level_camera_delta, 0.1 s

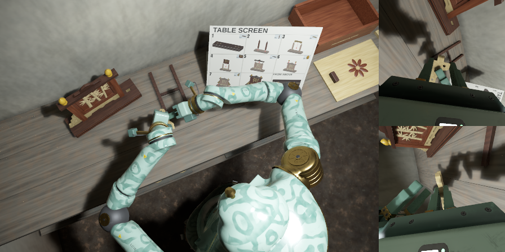R -90 1049 316, -81 55 -19, 46 81 36, 9. L -127 1014 302, -19 81 56, 25 -51 82, 40. Base. Camera 1212, 0 96 26, 100 0 0

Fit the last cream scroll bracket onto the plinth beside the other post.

R500500500500500500491 L500500500 B501501562
